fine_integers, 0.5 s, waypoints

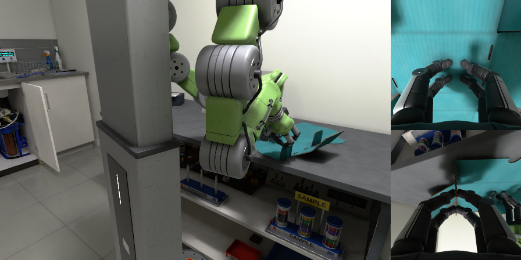R 424 -119 74, 64 -1 -76, 2 100 0, 0, tips 18 -5 146, 18 8 146, -18 5 145, -18 -5 145. L 534 32 18, 1 0 -100, 3 100 0, 15, tips 18 16 146, 18 -15 147, -18 -15 147, -18 17 147. Base. Camera -358 -582 421, 57 75 -34, 80 -61 0
42401,-11900,7420,223,24412,-88,0,1826,-520,14622,1842,780,14624,-1842,483,14509,-1842,-536,14508,53405,3205,1766,450,31314,-42,1477,1830,1565,14649,1842,-1512,14651,-1842,-1546,14678,-1842,1657,14674,0,0,0

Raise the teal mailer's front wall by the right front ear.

47014,-11557,8777,236,25771,-57,0,1824,1237,13630,1842,-1799,13124,-1842,-1737,13193,-1842,1728,13188,53028,3450,-151,506,31414,-36,3748,1731,2325,14928,1842,-2956,15117,-1842,-2277,14859,-1842,1895,14860,-3,-1,-2
